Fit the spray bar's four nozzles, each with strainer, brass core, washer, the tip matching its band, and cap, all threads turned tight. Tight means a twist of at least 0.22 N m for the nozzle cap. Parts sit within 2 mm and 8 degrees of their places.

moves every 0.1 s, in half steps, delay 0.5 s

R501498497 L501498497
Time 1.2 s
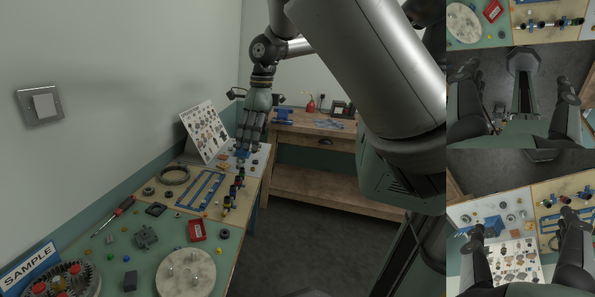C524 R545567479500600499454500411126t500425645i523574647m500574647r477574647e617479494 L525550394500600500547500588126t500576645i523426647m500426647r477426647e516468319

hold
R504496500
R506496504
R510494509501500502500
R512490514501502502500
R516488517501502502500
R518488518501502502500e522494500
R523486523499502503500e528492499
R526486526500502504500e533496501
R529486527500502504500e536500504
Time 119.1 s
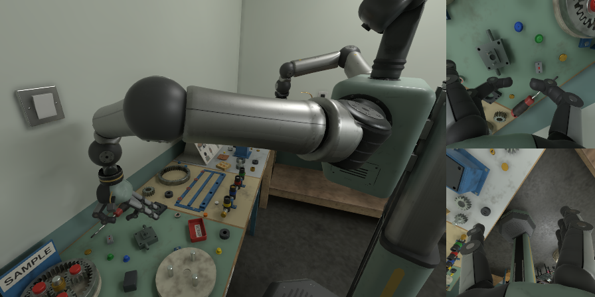C524 R577589522500600500593500537126t500425645i523574647m500574647r477574647e647495514 L422613371500600500404500473027t500524629i523398629m500480630r477399631e476515326

L479536487r500495496e500558552
L492528492e500546537
L500520496500500500500e501524523
hold
hold
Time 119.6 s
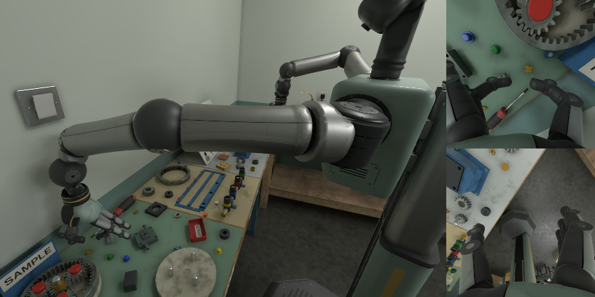C524 R576589522500600500593500537126t500425645i523574647m500574647r477574647e647495514 L404622361500600500403500474028t500524629i523397629m500478631r477402633e473525339

hold
hold
hold
hold
hold
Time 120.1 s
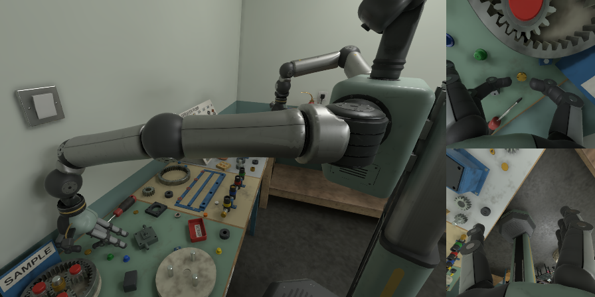C524 R577589522500600500593500537126t500425645i523574647m500574647r477574647e647495514 L401628360500600500403500475028t500524629i523397629m500478630r477399630e473534346

L508498499
L509496501
hold
L504498498
hold
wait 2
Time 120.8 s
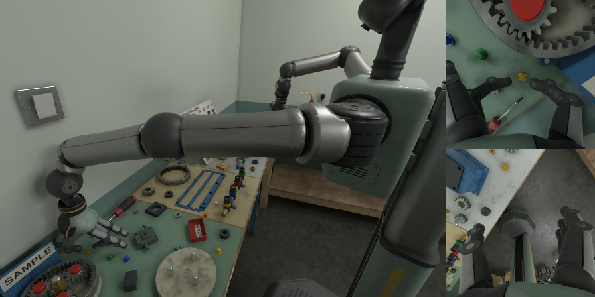C524 R577589522500600500593500537126t500425645i523574647m500574647r477574647e647495514 L402628360500600500403500474028t500524629i523397629m500478630r477398630e473533345

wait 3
L504502498
L502508499
L501510497
L502508499
L502506499
L504506498
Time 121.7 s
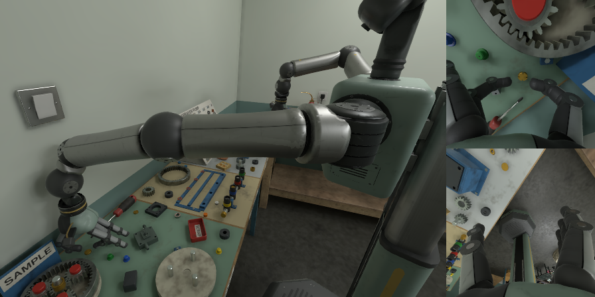C524 R577589522500600500593500537126t500425645i523574647m500574647r477574647e647495514 L402628360500600500403500474028t500524629i523397629m500478630r477398630e473533345

L506504498
L504502498
L504500498
L504500500
L504502500
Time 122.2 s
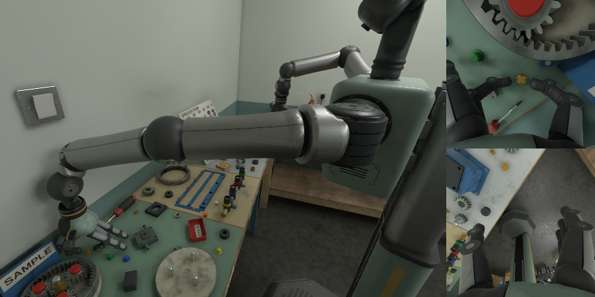C524 R577589522500600500593500537126t500425645i523574647m500574647r477574647e647495514 L401631360500600500403500474028t500524629i523397629m500478630r477398630e473536347

hold
L504496498
hold
hold
L506498500
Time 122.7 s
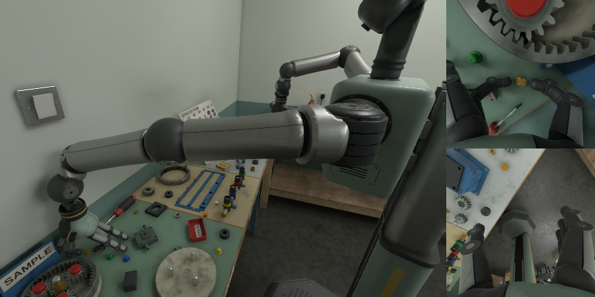C524 R577589522500600500593500537126t500425645i523574647m500574647r477574647e647495514 L401632360500600500403500474028t500524629i523397629m500478630r477398630e473537347

hold
hold
Lt500497500m500503500
Lt500495500m500505500
hold
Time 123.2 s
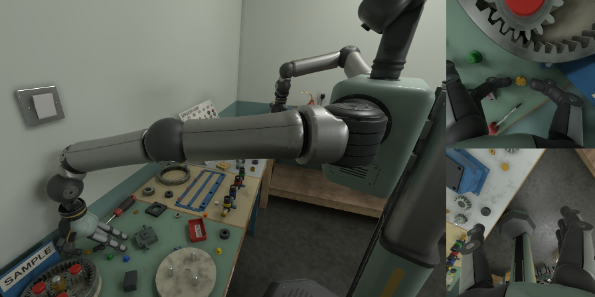C524 R576589522500600500593500537126t500425645i523574647m500574647r477574647e647495514 L401632360500600500403500474027t500523629i523397629m500478630r477398630e473537348

Lt500496500m500505500
Lt500497500m500505500
Lt500497500m500505500
Lt500497500m500505500
Lt500501500m500501500
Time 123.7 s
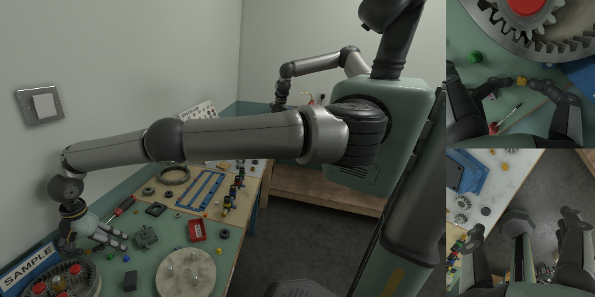C524 R577589522500600500593500537126t500425645i523574647m500574647r477574647e647495514 L401632360500600500403500474022t500521629i523397629m500481630r477398630e473537347

Lt500500499i500503503m500502498r500501501
Li500505505r500503502
Lt500498499i500506505m500504499r500504503
Lm500503500r500504503
Li500503503r500506505
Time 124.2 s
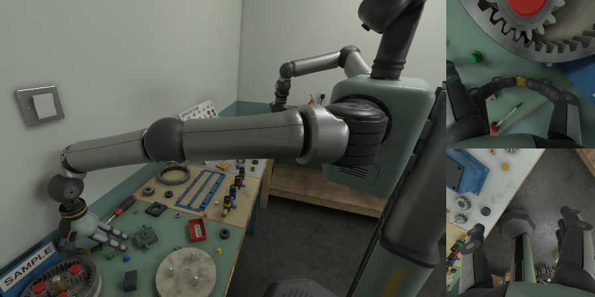C524 R577589522500600500593500537126t500425645i523574647m500574647r477574647e647495514 L401632360500600500403500474014t500518629i523397629m500486631r477398630e473537347

Lt500498499i500504503r500506505
Lt500497499i500505503
Li500503502r500502502
Li500504503r500501501
L503492497
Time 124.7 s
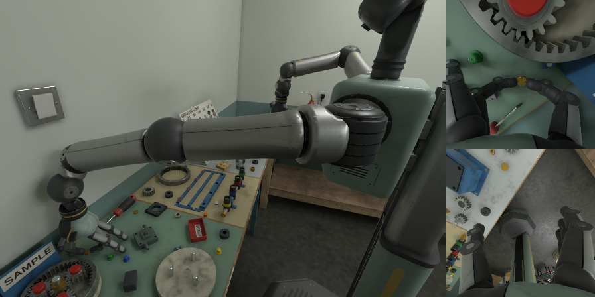C524 R577589522500600500593500537126t500425645i523574647m500574647r477574647e647495514 L402632360500600500403500474013t500518629i523402633m500488630r477402633e473537347

L504474498
L515454505i500503502m500504498
L540434514
L566430523
L585440534497502499500
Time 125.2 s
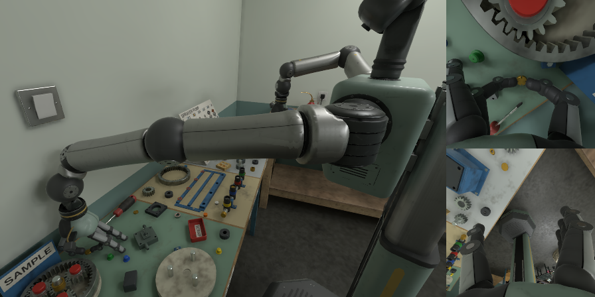C524 R577589522500600500593500537126t500425645i523574647m500574647r477574647e647495514 L402632360501600500403501474012t500517629i523405635m500488631r477404635e473537348

L600456543495502498500
L604472548493502499500e509474468
L606482547492502497500e506470489
L611486547492502497500e504474498
L610490545492502497500e501474513
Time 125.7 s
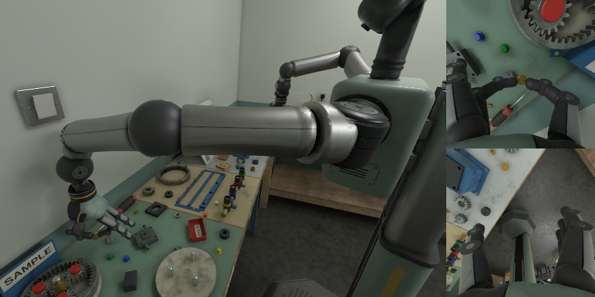C524 R577589522500600500593500537126t500425645i523574647m500574647r477574647e647495514 L411618364500600500403500474012t500517629i523409638m500488631r477404635e474525332

L608492546494502496500e498476527
L608492546494504496500e497474536
L605492545492504497500e497474545
L607490544492502497500e497478549
L605492545494502496500e500472563
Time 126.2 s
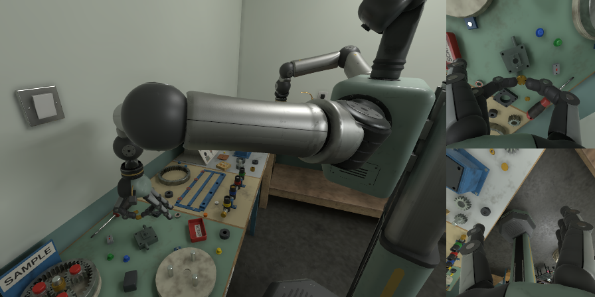C524 R577589523500600500593500537126t500425645i523574647m500574647r477574647e647495514 L439611377500600493403499476012t500517629i523409638m500488631r477404635e476516322

L606490547494502496500e502470573
L605490543492500497500e502480573
L605492545493502499500e506480582
L603492544495502498500e514472587
L594494539494502496500e517480582
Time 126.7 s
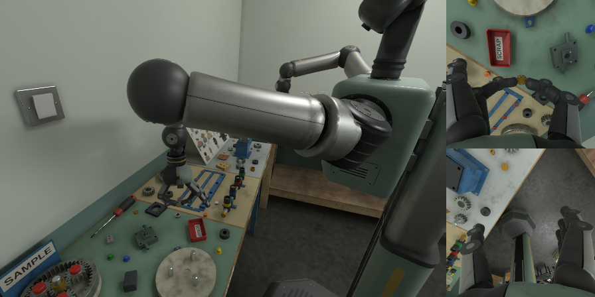C524 R577589522500600500593500537126t500425645i523574647m500574647r477574647e647495514 L468609389502599486402499478012t500517629i523409638m500488631r477404635e476509331

L578500531495502498500e513496568
L555508518497500499500e507508549
L531514507499500498500
L514516498499500498500
hold
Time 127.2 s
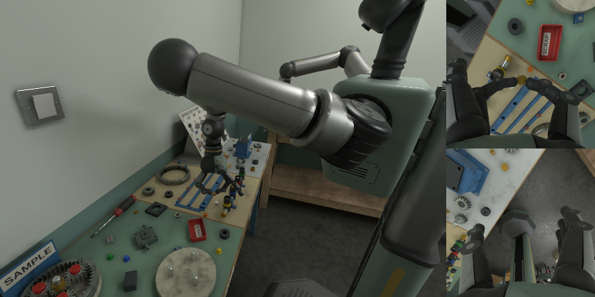C524 R577589523500600500593500537126t500425645i523574647m500574647r477574647e647495514 L497607402503598480402499480012t500517629i523409638m500488631r477404635e478502352

hold
hold
hold
hold
hold
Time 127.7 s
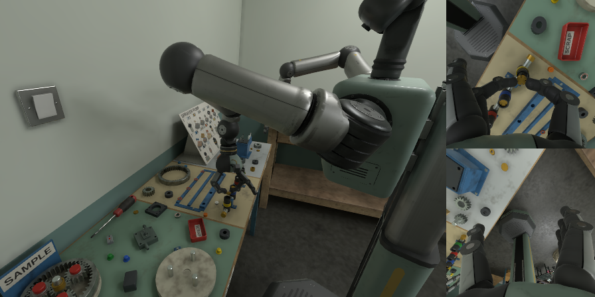C524 R577589523500600500593500537126t500425645i523574647m500574647r477574647e647495514 L508610406504597477402500481012t500517629i523409638m500488631r477404635e480502363

hold
L498500496
L497500497
hold
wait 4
L500502496
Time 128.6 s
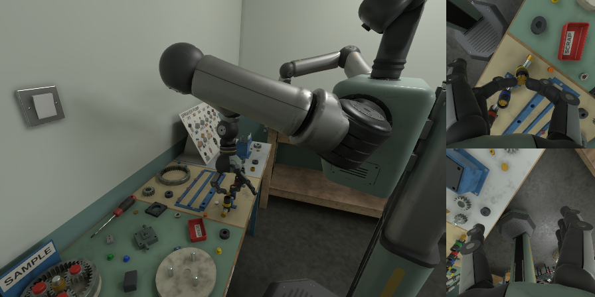C524 R577589523500600500593500537126t500425645i523574647m500574647r477574647e647495514 L507610406504597477402500481012t500517629i523409638m500488631r477404635e479503363

L500506496
L500508494499500498500
L500506494
L500506496
L501508497
L501508497
hold
L499502498
